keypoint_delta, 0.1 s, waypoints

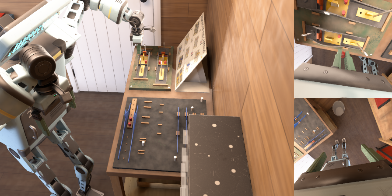R -290 634 571, 0 100 0, -47 0 -88, 110. L -90 983 1388, 0 100 0, -11 0 -99, 11. Base. Camera 1124, -3 70 71, 100 5 0

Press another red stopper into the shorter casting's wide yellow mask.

R500501500500499501500499501 L501537519503500511501500489 B500500500
